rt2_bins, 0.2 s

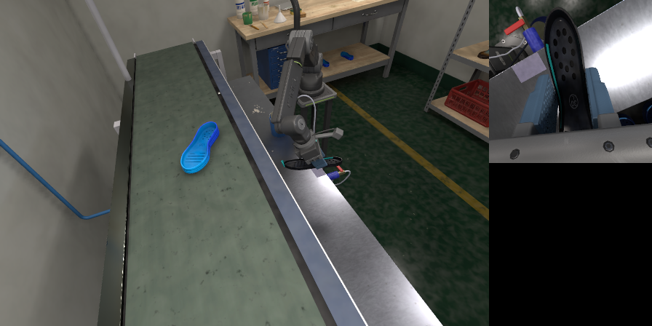R 224 491 172, -45 14 -88, 33 95 -2, 32. Camera 566 1029 802, -11 -71 -70, -95 29 -14

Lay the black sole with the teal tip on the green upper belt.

0 133 111 158 127 128 99 185
